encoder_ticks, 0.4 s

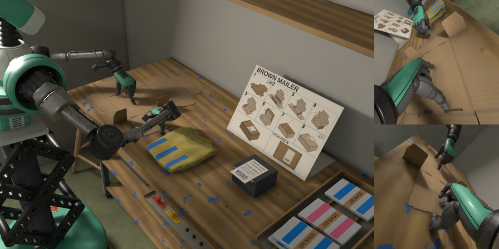R joints 36 53 -37 85 104 -64 -71, 499 -230 3, 5 20 -98, 24 95 21, 30, tips 16 16 107, 16 78 108, 6 43 74, -10 40 66, -22 38 60. L joints 51 32 -52 87 77 -66 -44, 508 50 10, 1 -2 -100, -17 98 -2, 79, tips 15 18 118, 15 -108 123, 6 -44 74, -10 -40 66, -22 -39 60. Torso joints 247. Base. Camera -304 -1476 1060, 50 65 -58, 79 -61 0
2462,2646,1628,3012,3230,1320,1237,30,16,16,107,16,78,108,6,43,74,-10,40,66,-22,38,60,2628,2408,1451,3039,2920,1296,1549,79,15,18,118,15,-108,123,6,-44,74,-10,-40,66,-22,-39,60,247,0,0,2048

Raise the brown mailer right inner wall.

2467,2630,1618,3008,3223,1327,1243,31,15,15,107,16,78,108,6,43,74,-10,40,66,-21,38,60,2629,2401,1443,3027,2913,1293,1550,76,17,16,121,17,-111,121,6,-43,75,-10,-40,66,-21,-39,60,247,0,0,2048
